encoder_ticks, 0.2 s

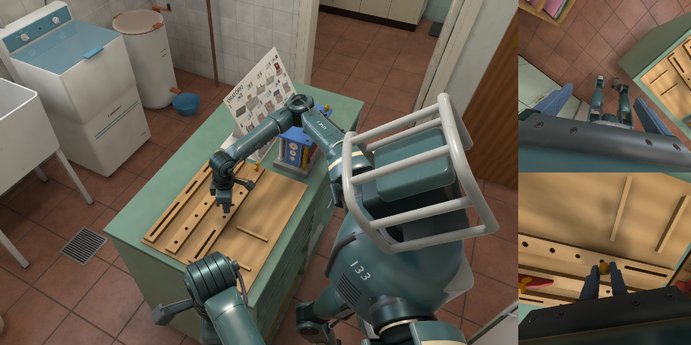R joints 77 73 -90 109 -98 79 40, 407 -357 102, 1 0 -100, 6 100 0, 19. L joints 132 38 -102 102 -55 97 -116, 391 145 400, 0 0 -100, 0 -100 0, 110. Torso joints 435. Base. Camera 331 391 1108, -3 -66 -75, -100 5 -1
2923,2877,1029,3290,936,2952,2507,19,3552,2476,885,3213,1425,3151,723,110,435,0,0,2048

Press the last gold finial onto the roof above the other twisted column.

2928,2990,1043,3355,959,2967,2348,9,3552,2476,884,3214,1424,3151,723,110,435,0,0,2048
